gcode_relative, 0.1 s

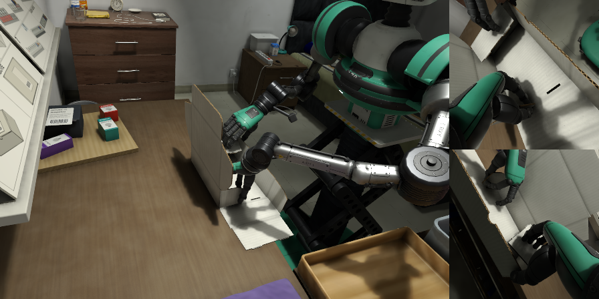R 421 -109 831, 33 -14 -93, 84 49 22, 66, tips 15 5 124, 21 84 125, 3 87 125, -13 82 121, -28 83 110. L 488 100 786, 12 21 -97, -7 98 20, 27, tips 15 -34 125, 20 -46 120, 4 -106 123, -13 -107 121, -28 -103 103. Base. Camera 823 692 1402, -34 -75 -56, -93 34 11

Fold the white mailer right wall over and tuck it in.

T1 G91 G1 X-2.3 Y-0.6 Z1.9 A1.7 B-2.8 C0.3 S63.5
T1 M100 (thumb) -0.1 -1.6 -0.1
T2 G91 G1 X0.0 Y0.0 Z0.0 A0.0 B0.0 C0.0 S11.2
